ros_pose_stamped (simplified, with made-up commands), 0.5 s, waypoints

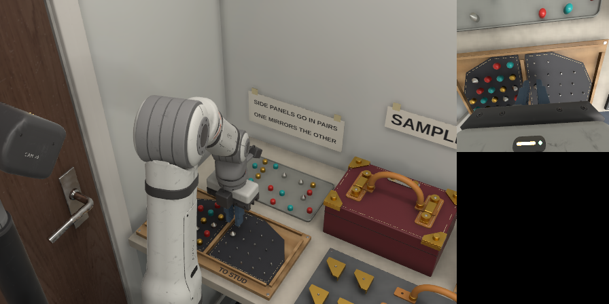R 432 98 854, 0 0 -100, -4 -100 0, 15. Camera -344 -394 1849, 64 41 -65, 50 -86 -5
pose: {position: {x: 0.4317, y: 0.0980, z: 0.8538}, orientation: {x: 1.000, y: -0.022, z: 0.000, w: 0.000}}
gripper: {position: 0.0147}

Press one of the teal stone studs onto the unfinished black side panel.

pose: {position: {x: 0.5806, y: 0.1430, z: 0.8486}, orientation: {x: 1.000, y: -0.022, z: 0.000, w: 0.000}}
gripper: {position: 0.0200}
